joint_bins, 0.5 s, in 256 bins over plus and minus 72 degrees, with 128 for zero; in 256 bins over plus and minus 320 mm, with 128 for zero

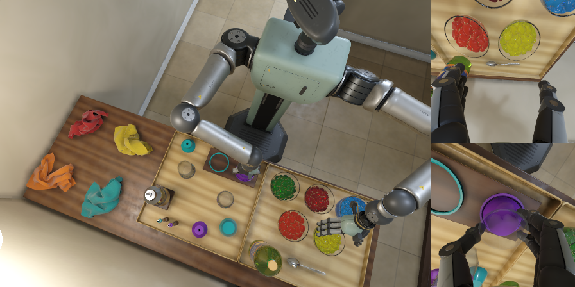R joints 97 14 -113 108 -66 1 63, 435 -19 78, -1 4 -100, -49 87 4, 64, tips 0 -41 144, 23 31 147, 0 40 147, -23 32 147. L joints 128 66 -124 110 -67 -3 41, 582 392 251, 42 0 -91, 0 100 0, 126, tips 0 76 145, 23 -74 147, 0 -74 147, -23 -74 147. Torso joints 808. Base. Camera 652 -85 1232, -25 -10 -96, -36 93 -1

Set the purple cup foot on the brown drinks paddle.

128 128 128 128 128 128 128 138 128 121 129 128 134 129 128 133 128 128 134 129 128 128 128 128 128 128 128 255 128 128 128 128 128 128 128 128 128 128 128 128 128 128 128 128
